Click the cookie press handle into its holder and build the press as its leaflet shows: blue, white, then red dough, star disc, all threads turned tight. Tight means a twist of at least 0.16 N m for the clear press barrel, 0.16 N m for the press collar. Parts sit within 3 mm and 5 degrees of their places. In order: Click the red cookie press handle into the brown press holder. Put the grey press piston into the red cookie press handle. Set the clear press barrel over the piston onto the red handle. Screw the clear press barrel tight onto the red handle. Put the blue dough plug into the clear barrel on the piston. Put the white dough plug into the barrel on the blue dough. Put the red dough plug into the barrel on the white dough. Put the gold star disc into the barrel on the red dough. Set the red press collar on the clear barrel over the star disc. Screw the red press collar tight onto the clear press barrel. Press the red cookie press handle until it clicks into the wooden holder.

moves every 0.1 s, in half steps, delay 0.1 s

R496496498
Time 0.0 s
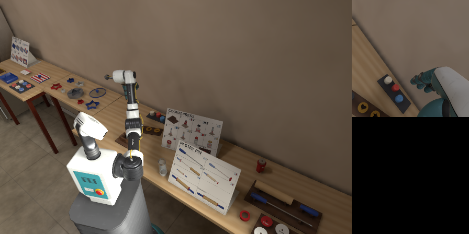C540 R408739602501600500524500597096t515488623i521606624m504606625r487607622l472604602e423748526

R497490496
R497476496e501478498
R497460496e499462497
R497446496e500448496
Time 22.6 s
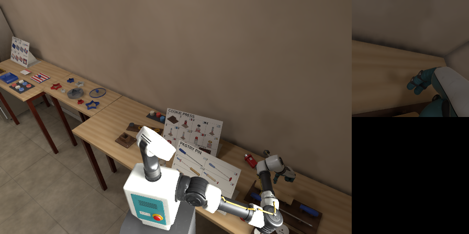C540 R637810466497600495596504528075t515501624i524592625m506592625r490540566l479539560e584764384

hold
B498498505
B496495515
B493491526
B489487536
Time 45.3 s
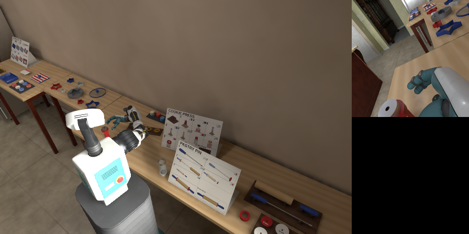C540 R353819614426539445441502581077t515501624i524593625m506593625r490540566l479539560e427783546

R490450488514496482500
R489458487519494476500
R486464488521494473500
R484470487522494471500
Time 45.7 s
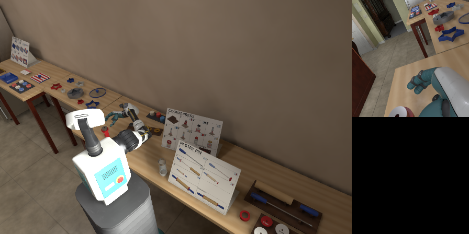C540 R352811613434554448439502579077t515501624i524593625m506593625r490540566l479539560e429785544

R484472487525494470500
R484476487525494470500
R484478487527494471500
R482480486527492471500
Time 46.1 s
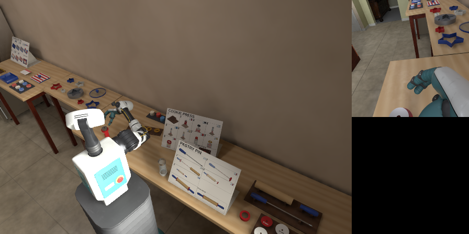C540 R349807612449574456436502577077t515501624i524593625m506593625r490540566l479539560e424787543

R482482486527492471500
R482484486527494471500
R483488484527494471500
R483490484527494471500
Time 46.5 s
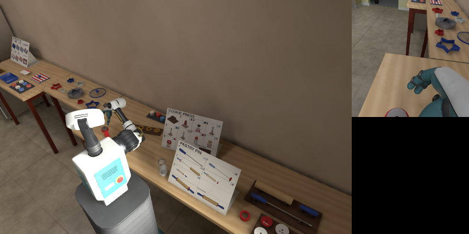C540 R346805610468590470433501575077t515501624i524593625m506593625r490540566l479539560e415789540

R483492484527494471500
R485496485527494474500
R485502485526494475500
R487510486523494478500
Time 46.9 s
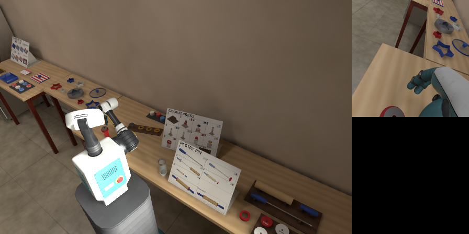C540 R344805608487598487430500572077t515501624i524593625m506593625r490540566l479539560e404792535

R488518489519494481500
R493528492515496485500
R495530493509498491500
R498520495
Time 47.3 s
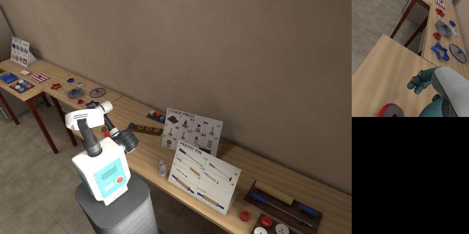C540 R342810607499600499428500570077t515501624i524593625m506593625r490540566l479539560e399795530

hold
hold
hold
R501512498
R503530499
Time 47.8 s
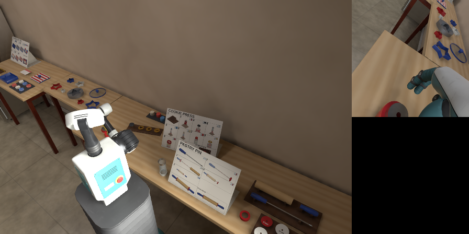C540 R342812607500600500428500569077t515501624i524593625m506593625r490540566l479539560e399795529

R503544499
R501544498
R500538496
R500526496
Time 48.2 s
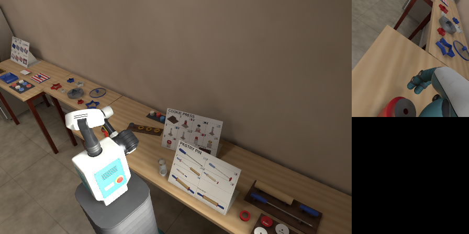C540 R342821608500600499428500569077t515501624i524593625m506593625r490540566l479539560e400797527

R502514496
hold
hold
hold
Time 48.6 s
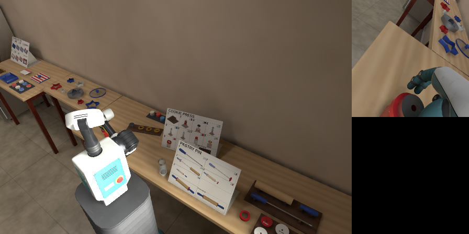C540 R343824607500600500428500569077t515501624i524593625m506593625r490540566l479539560e401798527

R499496497t500507500i500495500m500495500
hold
Ri500495500m500495500
Rt500506500i500495500m500495500
Rt500505500i500495500m500495500
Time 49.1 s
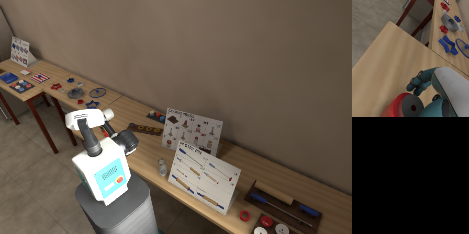C540 R343825607500600500428500569064t515508624i524587625m506587625r490540566l479539560e401798526

Rt500505500i500495500m500495500
Rt500504500i500495500m500495500
Rt500504500i500495500m500495500
Rt500504500i500495500m500495500
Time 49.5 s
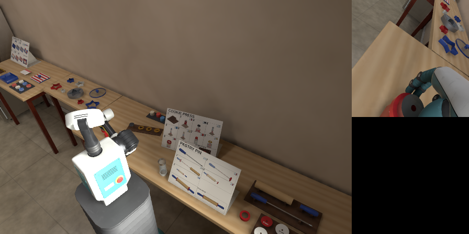C540 R343824607500600500428500569053t515513624i524580625m506581625r490540566l479539560e401798526

Rt500499500i500495500m500495500
Rt500507500i500497500m500497500
Rt501524496i499489498m500490497r500500498l500501498
Rt503541489i498482497m499484495r500500497l501500497
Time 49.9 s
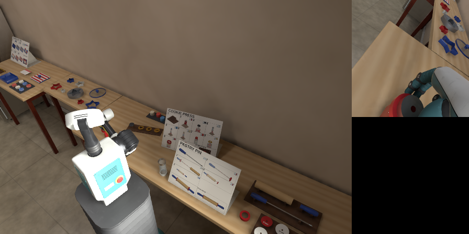C540 R343824607500600500428500569049t515514624i524578626m506578625r490540566l479539559e401798527

Rt504544485i498479495m499480493
R499486497t505545484i498477494m499479493r500500497l501501497
R501470498t505544485i498476494m500478493r500500497l501500497
R509452496502498501500
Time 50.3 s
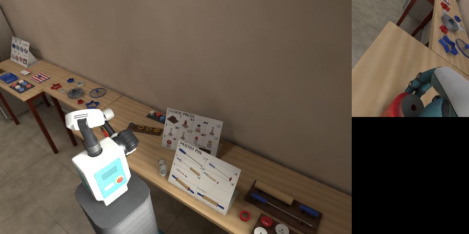C540 R343823607500600500428500569047t515516624i524578625m505578625r490540562l479540556e401797527

R526442489502494501500r500500497l500500498
R547436479500490500500
R566434474500488500500t505544484r500501497l500500498
R584438469500484500500
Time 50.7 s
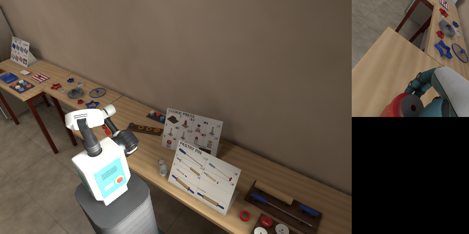C540 R351811604500600501424499565047t515516624i524578625m506577625r490540559l479540553e410798530

R592446467500482500500r500501498l500501498
R595452466498482499500
R587462467498482499500
R582474468498484499500r499501499l500501499
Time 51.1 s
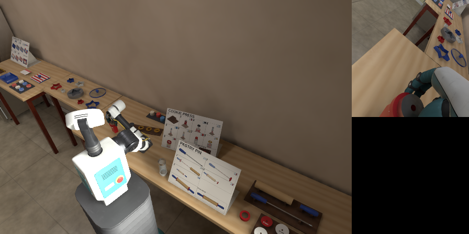C540 R370802598500600501417500555047t515516624i524578625m506578625r491541557l479540552e438793535

R572490470497486501500
R560506475497488501500
R536520483499492502500
R516524490500496500500
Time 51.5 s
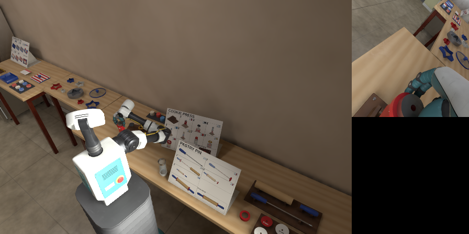C540 R382803594500600501412500548046t515516624i524578625m506577625r490542556l478541551e466775537

R502516496
R498504499
hold
hold
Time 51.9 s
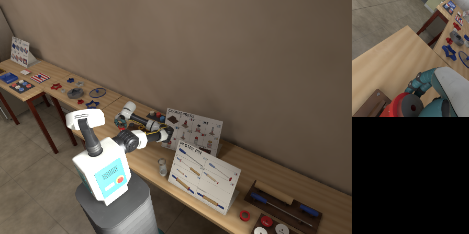C540 R383806594500600500412500547046t515516624i524578625m506578625r490542556l478541551e468775536

hold
hold
hold
R496496500
hold
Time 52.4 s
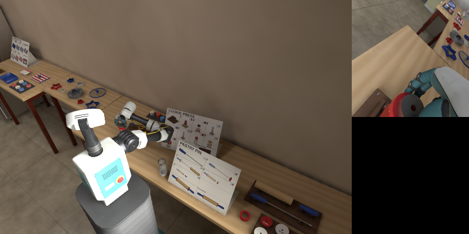C540 R383806594500600500412500548046t515516624i524578625m506577625r490542556l478541551e467776536

R496496498
hold
hold
R500500500497500501500
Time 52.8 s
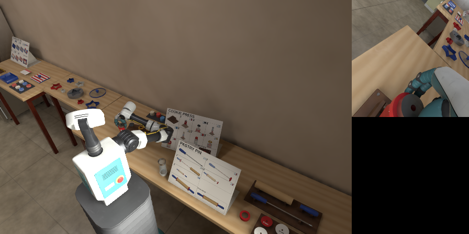C540 R383806594500600500412500548046t515516624i524578625m506578625r490542556l478541551e467776536

R500504500496500500500
R500506500
R498508499
R499512497
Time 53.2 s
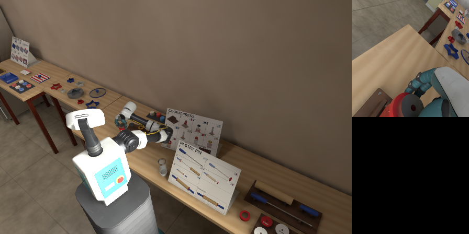C540 R383808594500600498412501548046t515516624i524578625m506578625r490542556l478541551e466777536

R499516497
R499518497
R497518496
R496512498
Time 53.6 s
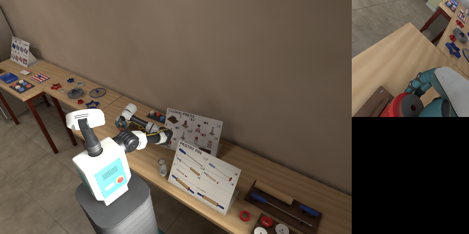C540 R383812594500600498412501547046t515516624i524578625m506578625r490542556l478541551e465780534

hold
hold
R499494497
hold
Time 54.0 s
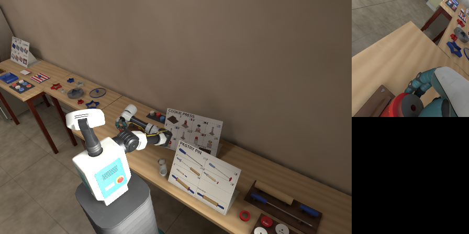C540 R383813594500600498412501547046t515516624i524578625m506577625r490542556l478541551e464781534

hold
R498508499
R498520499
R497526496
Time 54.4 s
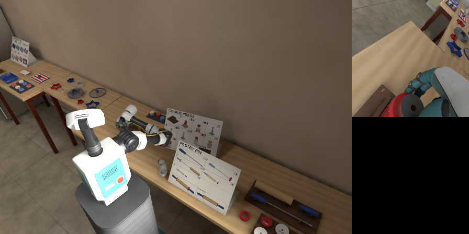C540 R383816594500600498412501548046t515516624i524578625m506577625r490542556l478541551e464783533

R497524496
R499522497
R498518499
R498514499
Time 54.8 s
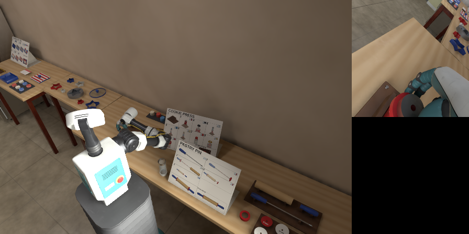C540 R383821594500600498412501547046t515516624i524578625m506577625r490542556l478541551e462786530

R499516497
R499522497
R498526499
R498528499
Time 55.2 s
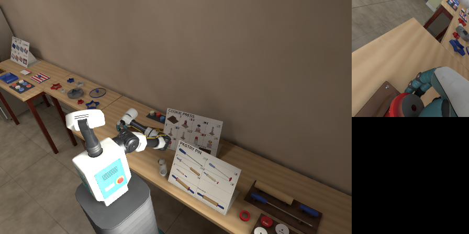C540 R383821594500600500412500547046t515515624i524577625m506577624r490542556l478541551e461787530

R498530499
hold
R501526498
R501518498
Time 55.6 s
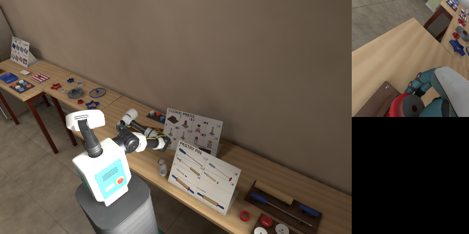C540 R383822594499600500412499547046t514514624i524576625m506575624r490542556l478541551e461788530

R501508498
R499500497
R500492496
R500488496
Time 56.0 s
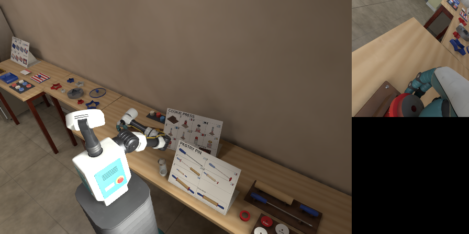C540 R383821594500600499412500547047t514514624i524576625m506576624r490542556l478541551e462787530

R499484497
R497482496
hold
hold
R497490496
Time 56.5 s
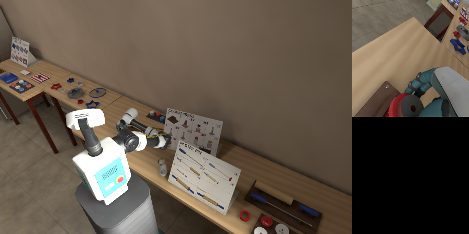C540 R383821594500600498412501548047t514515624i524577625m506576625r490542556l478541551e463786530

R497496496t503535491i498483497m500484496r500501499
R499496497t501513499i499494500m500495499r500501500
R499496497t500499500i500501500m500501500r500499500
Rt500497500i500503500m500503500r500499500
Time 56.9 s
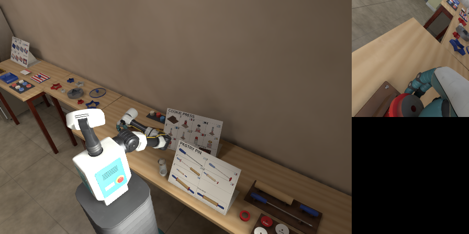C540 R383821594499600499412500547048t514513625i524577625m506577625r490543556l478541551e462787530

Rt500496499i500505500m500505500
Rt501492499i500511500m500511500r500499504l500500503
Rt501494500i500507500m500508500l500499503
Rt501498500i500502500m500502500r500499507l501498506
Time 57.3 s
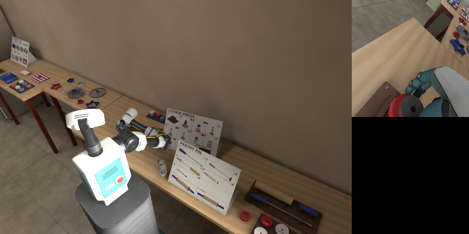C540 R383821594500600499412501547063t515507624i524585625m506585625r490541558l478541552e462786530

R499496497t500502500l500499504
R499480497t500503500r500500504l500500503
R498462499r500500502l500500502
R500444504t500502500r500500502l501499502
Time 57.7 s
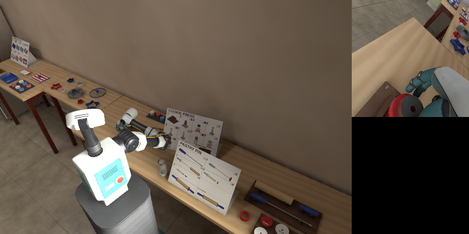C540 R383819594500600498412501547062t515507624i524585625m506585625r490540564l478540557e463784532

R502438514500498500500r500500502l501499502
R508452545500496500500
R514478577500496500500
R516504599502494501500
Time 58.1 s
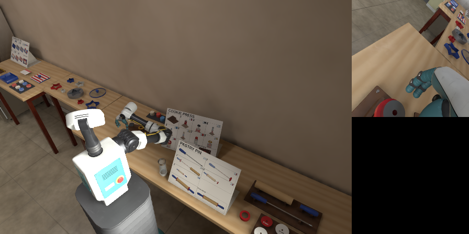C540 R384809600500600499411501546061t515509624i524585625m506585625r490540566l479539559e461779538

R516522603502494501500
R515534600503494499500
R515544592503494499500
R512550572
